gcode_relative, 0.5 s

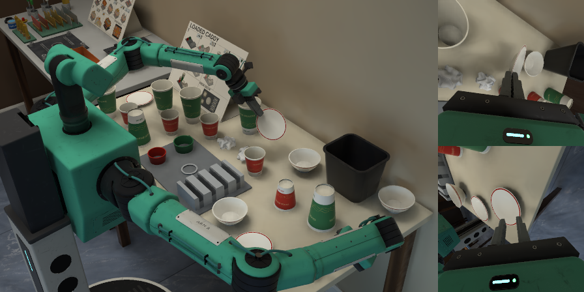R 437 -607 72, -20 60 -78, 23 -74 -63, 22. L 694 -50 179, 36 -38 -85, 4 -91 42, 2. Camera -393 -1207 1191, 50 64 -59, 77 -64 -5

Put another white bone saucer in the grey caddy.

T2 G91 G1 X-64.9 Y-9.5 Z59.0 A18.5 B-9.4 C-36.9 S0.0
